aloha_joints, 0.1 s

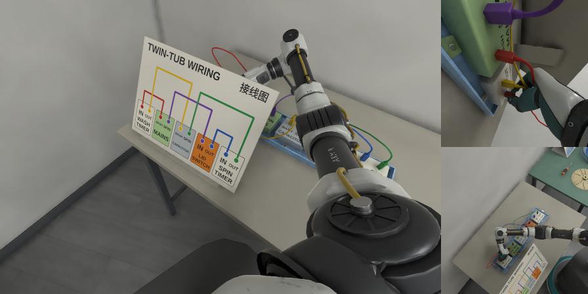R joints 48 46 50 93 -99 -146, 564 -463 65, 74 29 -61, -36 93 0, 0, tips 17 38 124, 16 59 126, 7 45 63, -10 43 56, -22 42 51. Torso joints 315. Base. Camera 85 -51 556, 48 -36 -80, -56 -83 3
[0.839, 0.803, 0.873, 1.630, -1.722, -2.549, 0.00, 0.017, 0.038, 0.124, 0.016, 0.059, 0.126, 0.007, 0.045, 0.063, -0.010, 0.043, 0.056, -0.022, 0.042, 0.051, 0.315, 0.000, 0.000, 0.000]

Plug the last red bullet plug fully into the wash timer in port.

[0.840, 0.804, 0.869, 1.631, -1.723, -2.554, 0.00, 0.020, 0.072, 0.106, 0.024, 0.022, 0.105, 0.007, 0.045, 0.064, -0.010, 0.043, 0.055, -0.021, 0.042, 0.051, 0.315, 0.000, 0.000, 0.000]
